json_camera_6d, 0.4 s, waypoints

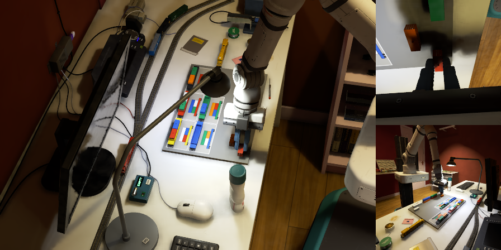R 153 59 1785, -4 86 51, 97 15 -18, 13. Base. Camera 1421, -4 -66 -75
{"arm": {"position": [0.153, 0.059, 1.785], "rotation": [0.231, -0.488, 0.842, 0.972, 0.154, -0.177], "gripper": 0.013}, "base": [0.000, 0.000, 0.000]}

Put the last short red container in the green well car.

{"arm": {"position": [0.124, -0.011, 1.800], "rotation": [0.210, -0.488, 0.847, 0.972, 0.196, -0.129], "gripper": 0.011}, "base": [0.000, 0.000, 0.000]}
